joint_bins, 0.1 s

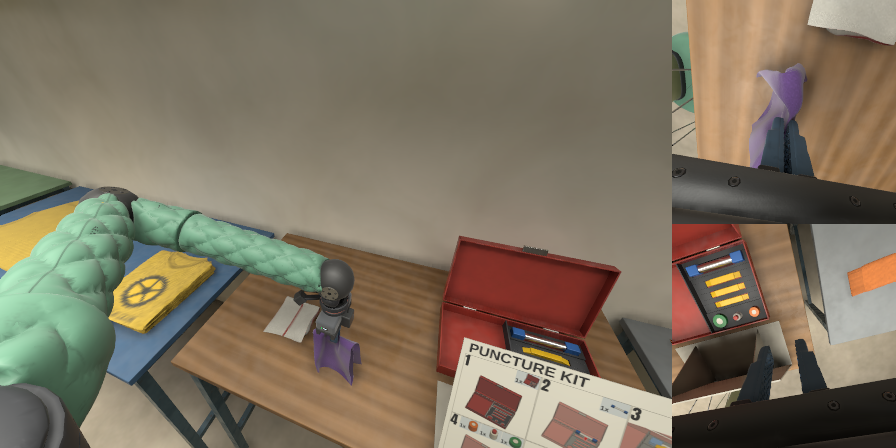R joints 110 83 -108 113 93 -91 -148, 627 -561 357, 0 0 -100, -4 -100 0, 26. L joints 80 53 -105 133 69 -78 -10, 514 175 131, 0 0 -100, 100 -5 0, 3. Torso joints 799. Base. Camera 138 30 758, 77 29 -56, 35 -94 0

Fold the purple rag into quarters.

128 128 128 128 128 128 128 61 127 126 129 121 129 130 124 12 128 128 128 128
